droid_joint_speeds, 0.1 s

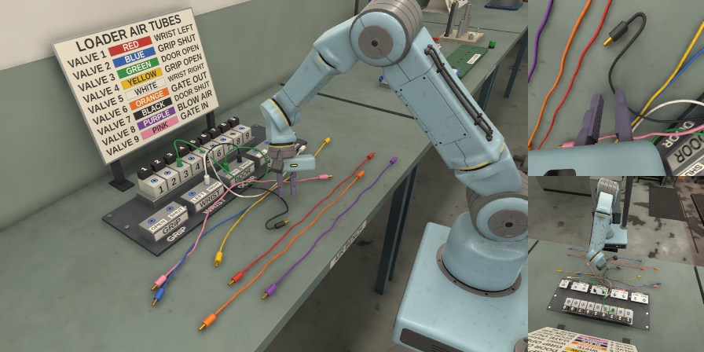R joints -13 35 -20 108 15 67 10, 511 47 890, -19 30 -94, 83 55 1, 18. Torso joints 470. Base. Camera 160 735 1472, 42 -71 -57, -87 -49 -3

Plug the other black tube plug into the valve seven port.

[0.04, -0.05, 0.16, -0.22, -0.52, 0.44, -0.40, 0.74, 0.000, 0.000, 0.000, 0.00]
